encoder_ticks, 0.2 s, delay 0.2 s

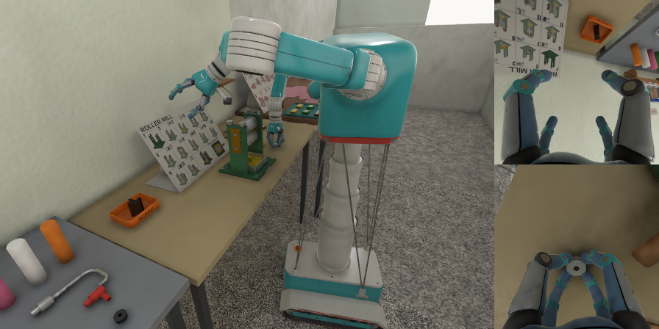R joints 66 55 -105 117 -121 56 -74, 323 -246 15, 1 1 -100, 94 -34 0, 21, tips 0 -17 122, 17 0 122, 0 17 122, -18 0 122. L joints 97 67 -85 121 -128 75 -134, 545 237 382, 77 10 -63, -53 66 -54, 96, tips 0 55 123, 55 0 123, 0 -55 123, -55 0 123. Torso joints 491. Base. Camera 152 1015 619, 22 -84 -49, -97 -22 -6
2803,2679,851,3377,669,2681,1201,21,0,-17,122,17,0,122,0,17,122,-18,0,122,3152,2813,1077,3428,588,2902,518,96,0,55,123,55,0,123,0,-55,123,-55,0,123,491,0,0,2048

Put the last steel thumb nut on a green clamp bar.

2840,2702,849,3417,698,2694,1168,6,0,-10,118,4,0,116,0,5,116,-5,0,116,3151,2813,1077,3428,587,2902,519,97,0,55,123,55,0,123,0,-55,124,-56,0,123,491,0,0,2048
